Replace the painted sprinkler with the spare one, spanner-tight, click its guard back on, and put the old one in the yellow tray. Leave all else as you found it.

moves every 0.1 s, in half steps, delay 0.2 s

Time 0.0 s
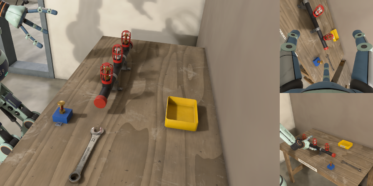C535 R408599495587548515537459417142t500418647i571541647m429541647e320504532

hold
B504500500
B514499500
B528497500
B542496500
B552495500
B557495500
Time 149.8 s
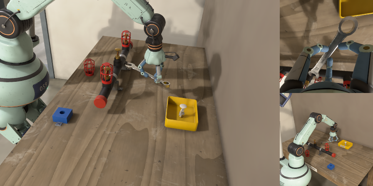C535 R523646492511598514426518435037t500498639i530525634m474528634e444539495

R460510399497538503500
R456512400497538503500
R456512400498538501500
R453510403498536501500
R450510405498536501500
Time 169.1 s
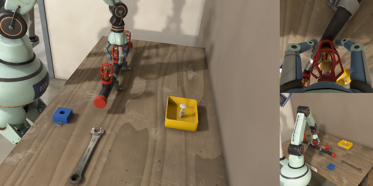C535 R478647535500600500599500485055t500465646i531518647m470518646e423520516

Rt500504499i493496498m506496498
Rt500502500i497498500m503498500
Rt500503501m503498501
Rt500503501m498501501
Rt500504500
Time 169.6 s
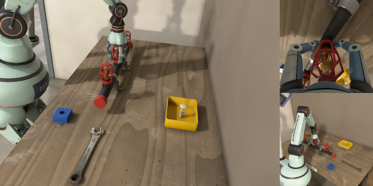C535 R478647535500600500599500485044t500470646i526515646m475515646e423520516

Rt500505498i492495497m508495497
Rt500514494i481489491m520488491
Rt500522489i472484484m529484484
Rt500522489i472484484m528484484
Rt500522490i473484485
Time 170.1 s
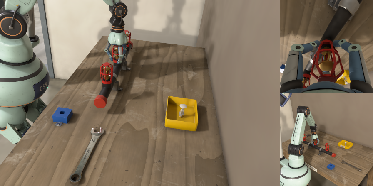C535 R478647535500600500599500485038t500474645i524514645m476513646e423520516

R500496500
hold
R500496500i474483485m528485484
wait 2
R500498500t500511496i486491494m515492494
R500500500t500501500i499500500m501500500
Rt500498500i502501500m498501500
R500498500t500496500i503502500m497502500
R500492500t500490500i509505500m491505500
R500484500t500478500i519510500m481511500
R498472500t500482500i515508500m484510500
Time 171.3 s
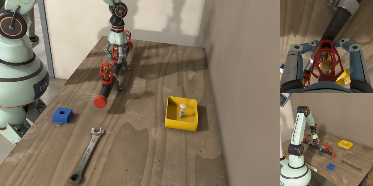C535 R478646535500600500599500485048t500468646i528517646m472515646e423519516

R498458500t500489500i510505500m490507500
R500446500
R500438500m499501500
R502422500
R504414501500500498500
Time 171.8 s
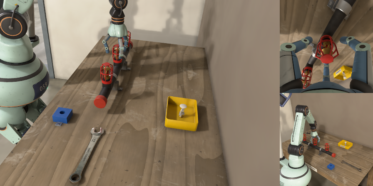C535 R478634535500600500599500485083t500450646i543524646m457525646e415515514

R512432503503500488500
R521456505506500477500
R523464506508500467500
R517464504509500463500
R494466499509500463500
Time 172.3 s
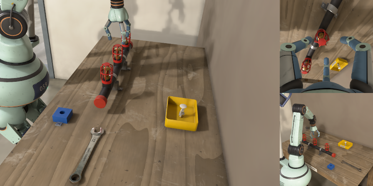C535 R482617536516599505598485484084t500450646i543525646m457525646e402509510

R471470493509500463500
R457474489508500463500
R456478487507500465500
R460484488508500467500
R467488492507500473500
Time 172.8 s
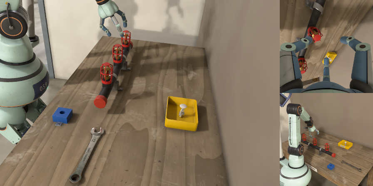C535 R476609534549586512586453482084t500450646i543525646m457525646e379503504

R476490496504500483500
R486494498504500491500
R494498499
R498500500500500498500
hold
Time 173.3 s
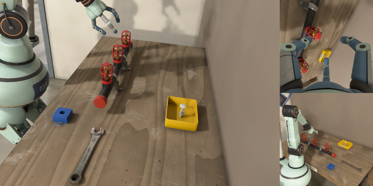C535 R470606533562577517578441479084t500450646i543525646m457525646e369503501

hold
hold
hold
hold
hold
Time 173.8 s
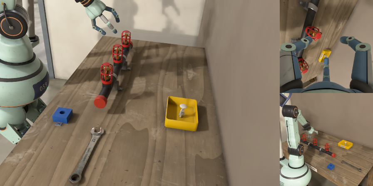C535 R470606533562577517578441479084t500450646i543525646m457525646e369503500

hold
hold
hold
hold
hold
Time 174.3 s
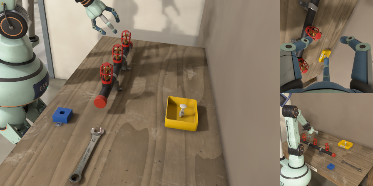C535 R470606533562577517578441479084t500450646i543525646m457525646e369503500

done
